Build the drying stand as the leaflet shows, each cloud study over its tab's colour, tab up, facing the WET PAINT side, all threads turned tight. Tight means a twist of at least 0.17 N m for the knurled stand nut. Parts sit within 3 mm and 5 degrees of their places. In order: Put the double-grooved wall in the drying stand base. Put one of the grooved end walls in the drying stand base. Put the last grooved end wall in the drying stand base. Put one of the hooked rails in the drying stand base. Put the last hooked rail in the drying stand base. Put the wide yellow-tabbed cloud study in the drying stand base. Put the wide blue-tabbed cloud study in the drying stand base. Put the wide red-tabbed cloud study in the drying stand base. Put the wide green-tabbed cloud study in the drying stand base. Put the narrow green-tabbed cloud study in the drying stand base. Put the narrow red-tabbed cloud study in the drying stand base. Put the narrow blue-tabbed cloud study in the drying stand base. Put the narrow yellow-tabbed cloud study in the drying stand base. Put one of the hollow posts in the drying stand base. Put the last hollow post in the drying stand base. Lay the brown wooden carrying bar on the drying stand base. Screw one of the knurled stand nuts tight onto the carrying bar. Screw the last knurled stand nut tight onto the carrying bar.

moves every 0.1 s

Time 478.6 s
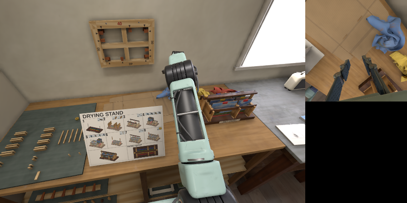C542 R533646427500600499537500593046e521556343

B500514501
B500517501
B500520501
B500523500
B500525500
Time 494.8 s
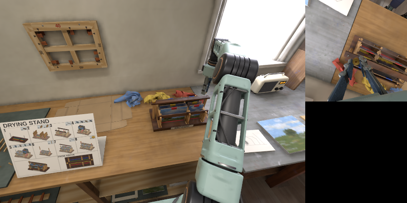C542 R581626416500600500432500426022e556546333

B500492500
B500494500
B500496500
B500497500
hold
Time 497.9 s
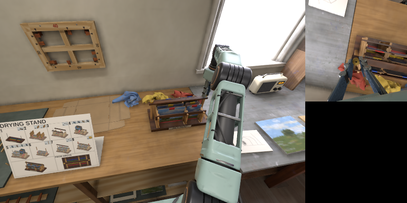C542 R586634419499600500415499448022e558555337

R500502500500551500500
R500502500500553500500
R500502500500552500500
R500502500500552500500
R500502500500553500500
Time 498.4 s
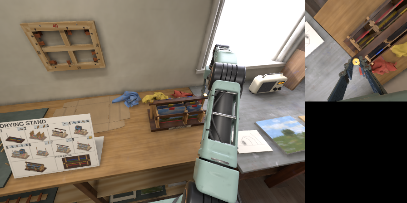C542 R586634419499600500408499540022e555555338

R500502500500553500500
R500502500500552500500
R500502500500553500500
R500502500500552500500
R500502500500552500500
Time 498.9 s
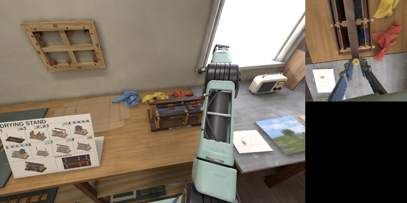C542 R586634419499600500481500598022e552555339

R500502500500553500500
R500502500500552500500
R500502500500552500500
R500502500500552500500
R500502500499553500500
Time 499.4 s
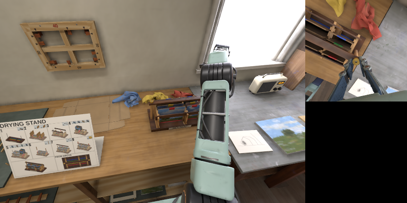C542 R586635419499600500570500572022e549555340

R500502500499553500500
R500502500500553500500
R500502500500552500500
R500502500500549500500
R500502500500531500500
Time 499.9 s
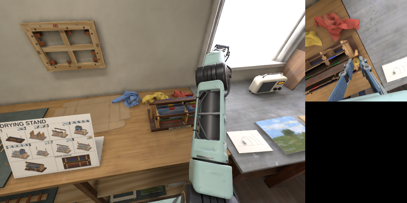C542 R586635419499600500599501489022e547557341

hold
hold
hold
R500502500499500500510
hold
R500502500500500500500
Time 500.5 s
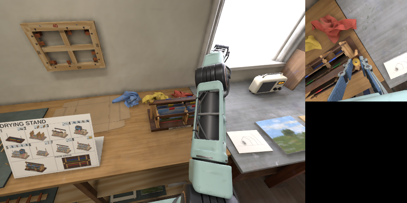C542 R586635419499600499599501485031e547558341

hold
R499499500500488500500
R500499500500466500500
R501500500500450500500
R500500500500444500500
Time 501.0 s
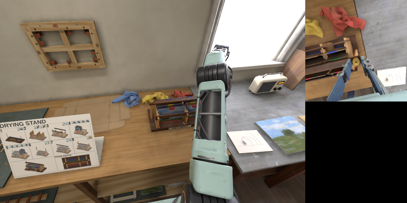C542 R586635419499600500596501528032e548557341

R499500500500444500500
R499500500500443500500
R500500500500444501500
R501500500500443501500
R501500500500444500500
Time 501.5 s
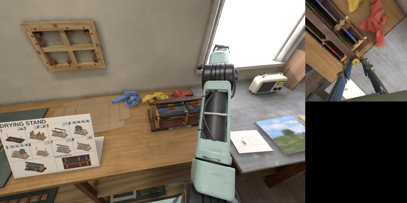C542 R586635419499600500524500597032e551556339

R500500500500444500500
R499500500500444500500
R500500500500444500500
R501500500500444500500
R500500500500444500500
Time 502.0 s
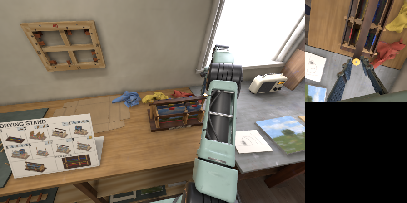C542 R586635419499600500436500576032e554555338

R500500500500444500500
R500500500500444500500
R500500500500444500500
R501500500500444500500
R500500500500444500500
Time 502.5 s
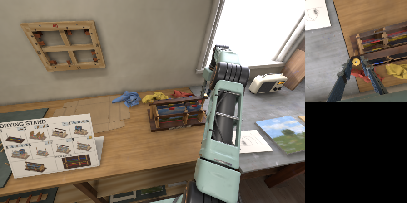C542 R586635419499600500402499482032e557554337

R500501500500444500500
R500501500500444500500
R500500500500444500500
R500500500500444500500
R500500500500445500500
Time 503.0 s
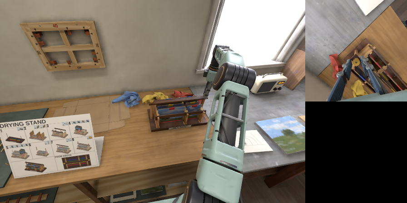C542 R586635419499600500477500403032e560555336

R500500500500445500500
R500500500500444500500
R500500500500457500500
R500500500500478500500
hold
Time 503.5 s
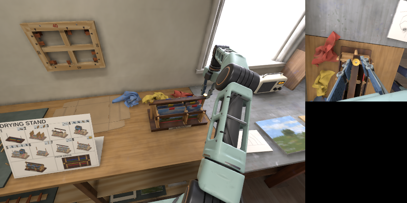C542 R586635419499600500554500416032e563556335

hold
R500500500500501500484
hold
hold
hold
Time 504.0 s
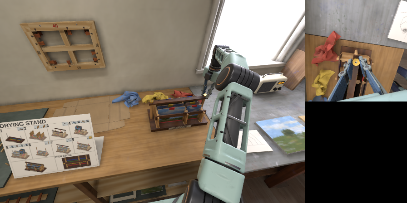C542 R586635419499600500555501416023e563556335

hold
hold
R500500500500504500500
R500500500500523500490
R500500500500544500500
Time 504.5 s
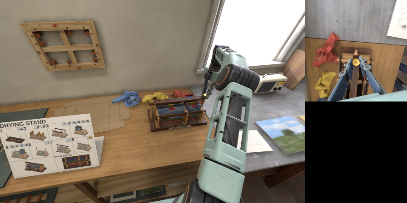C542 R586635419499600500542500409022e562556335

R500500500500553500500
R500500500500555500500
R500500500500556500500
R500499500500556500500
R500499500500556500500
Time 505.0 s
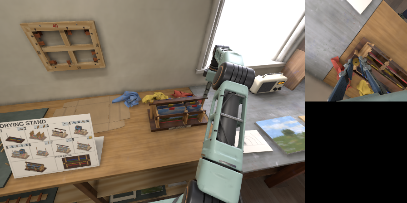C542 R586635419499600500444500417022e559554336

R500499500500556500500
R500499500500556500500
R500499500500557500500
R500499500500557500500
R500499500500557500500
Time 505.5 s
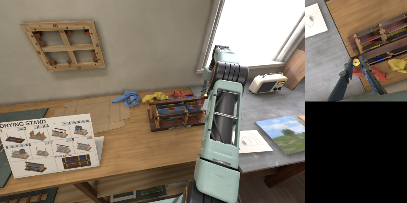C542 R586635419499600500400499507022e555554337

R500499500500556500500
R500499500500555500500
R500499500500556500500
R500499499500556500500
R500498499500557500500
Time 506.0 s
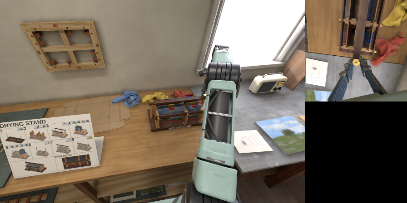C542 R586635419499600500456500590022e552554338

R500498499500556500500
R499498499500556500500
R499498499500556500500
R499498499500557500500
R499498499500557500500
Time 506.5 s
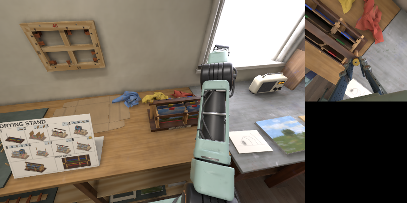C542 R586635419499600500556500583022e549555339

R499498498500556500500
R499498498500556500500
R499498498500555500500
R499498498500553500500
R499498498500533500500
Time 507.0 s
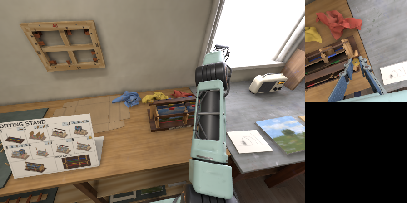C542 R586635419499600500600501495022e546556341

hold
hold
hold
R498498498499500500510
hold
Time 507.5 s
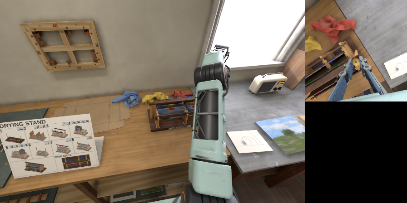C542 R585635419499600500599501484025e545557341

hold
hold
R500501500500487500500
R500500500500465500500
R501499500500450500500
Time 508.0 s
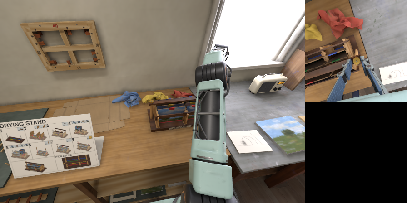C542 R585635419499600500598501518032e546556341

R501500500500444501500
R500501500500444501500
R500500500500444500500
R500500500500444500500
R500500500500443500500
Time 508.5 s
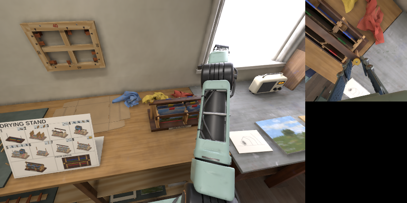C542 R585635419499600500534501594032e549555339

R500500500500444500500
R500499500500444500500
R500500500500445500500
R500500500500444500500
R501500500500444500500
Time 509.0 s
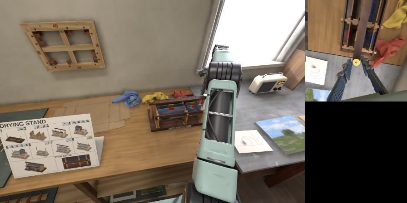C542 R585635419500600500435500576032e552554338

R501500500500444500500
R500500500500444500500
R500500500499445500500
R500500500499445500500
R500501500500444500500
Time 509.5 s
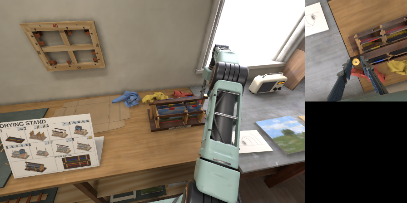C542 R586635419500600500402499482032e556554337

R500500499500444500500
R500500500500444500500
R500500500500444500500
R500500500500444500500
R500500500500445500500
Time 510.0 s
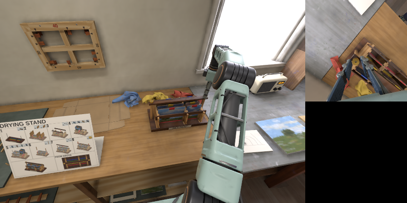C542 R586635419500600500466500406032e559554335

R500500500500444500500
R500500500500444500500
R500500500500443500500
R499501500499456500500
R500500500500478500500
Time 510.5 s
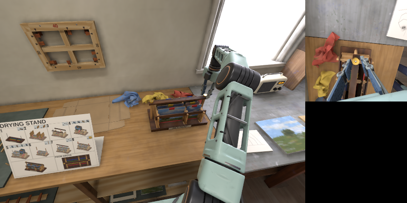C542 R585635419499600500554500416032e562555335

hold
R501499500500500500500
hold
hold
hold
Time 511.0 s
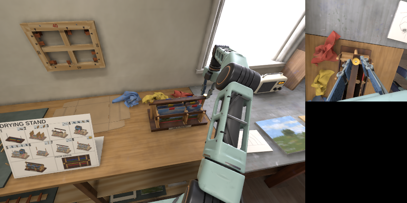C542 R585635419499600500555500416032e563555335

hold
R500500500500500500484
hold
hold
hold
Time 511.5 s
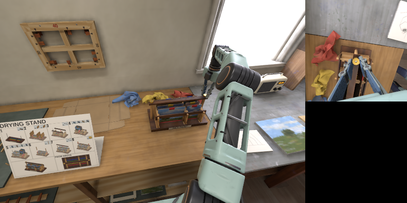C542 R585635419499600500555500416023e563555334

hold
hold
R500500500500504500500
R500500500500523500490
R500500500500544500500
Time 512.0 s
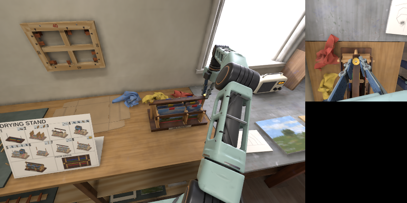C542 R585635419499600500534500406022e562555335

R500500499500554500500
R500500499500556500500
R500500499500556500500
R500500499500556500500
R500500499500556500500
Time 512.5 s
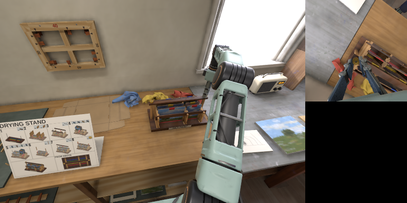C542 R585635419499600500435500424022e559554336

R500499498500556500500
R500499498499556500500
R500499498499556500500
R499499498499556500500
R499499498499556500500
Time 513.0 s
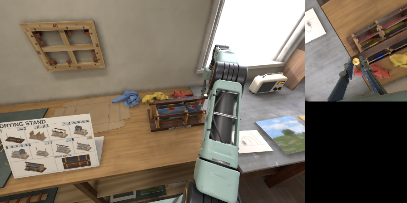C542 R586635419499600500402499518022e555554337

R499499498500556500500
R499499498500556500500
R498499498499556500500
R498499498499556500500
R498499498500556501500
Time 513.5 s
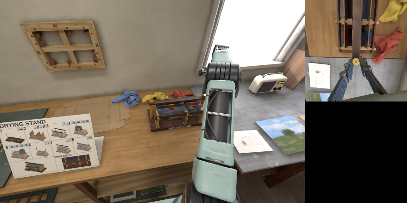C542 R586635419500600500466500594022e552554338

R498499498500556500500
R498499499500556500500
R497499499500556500500
R497499499500556501500
R498499499500557501500
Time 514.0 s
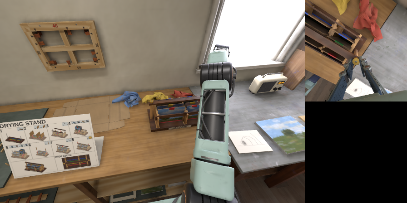C542 R586635418499600500565500576022e549555339

R498499500500557500500
R498499500500555500500
R498499500500555500500
R498499500500552500500
R498499500500533500500
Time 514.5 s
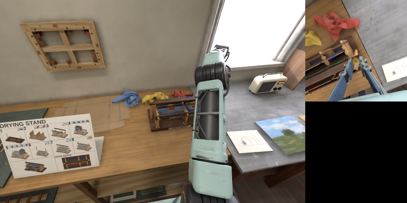C542 R586635418499600500599501489022e546556341

R498499500500512500500
hold
hold
R499499500500499500510
hold
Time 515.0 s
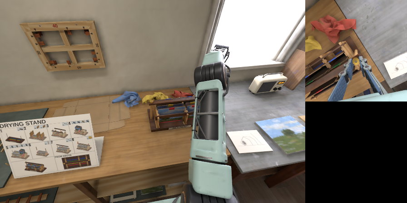C542 R586635419499600500599501484025e545556341

hold
hold
R500500500500496500500
R500500500500477500500
R500500500500456500500
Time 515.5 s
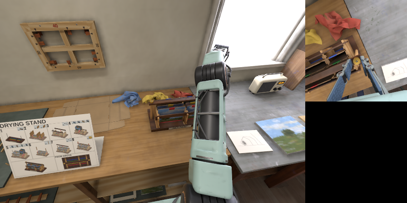C542 R585635419499600500600501508032e546556341

R501500500500445500500
R501500500500444500500
R500500500500444500500
R500500500500444500500
R500500500500444500500
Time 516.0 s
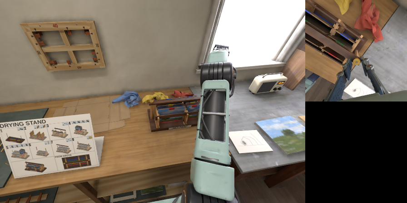C542 R585635419499600500544500590032e549555339

R501500500500444500500
R500500500500443500500
R500500500500443500500
R500500500500445500500
R500500500500445500500
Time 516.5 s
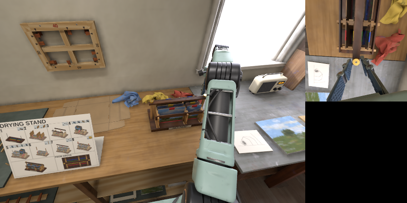C542 R585635419499600500444499583032e552554338

R500500499499444500500
R500500499499444500500
R500500500500443500500
R500500500500443500500
R500500500500444500500
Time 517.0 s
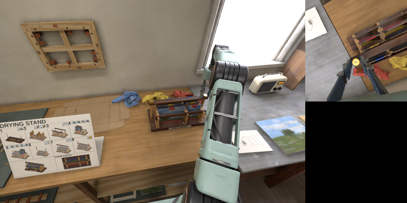C542 R585635419500600500400500493032e555553337

R500500500500444500500
R500500500500444500500
R500500500500444500500
R500500500500444500500
R500500500500444500500
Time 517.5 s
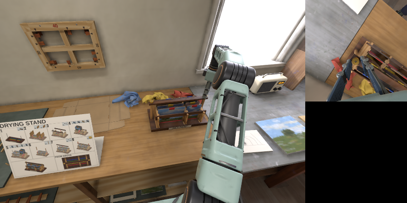C542 R585635419499600500457500410032e559553335

R501500500499445500500
R500501500500444500500
R500501500500444500500
R500499500500447500500
R500500500500466500500
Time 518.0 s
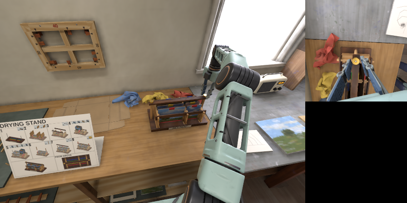C542 R585635419499600500551500414032e562555335

hold
hold
hold
R500500501500500500484
hold
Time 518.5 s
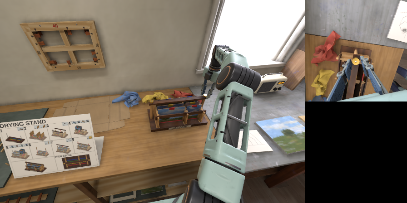C542 R585635419499600500555500416028e563555334

R500500500
hold
hold
hold
R500500500500504500490
R500500500500523500500
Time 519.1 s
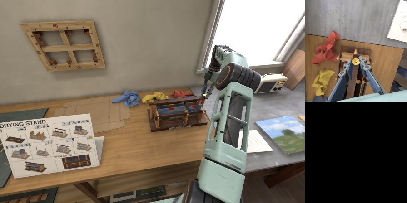C542 R585635419499600500553500415022e562555335

R500500500500544500500
R500500499500554500500
R500500499500557500500
R500500499500557500500
R500500499500556500500
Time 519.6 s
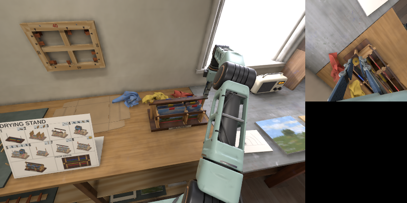C542 R585635419499600500462500407022e560554335

R500500499500556500500
R500500499500556500500
R500500498499555500500
R500500498499556500500
R500500498499557500500
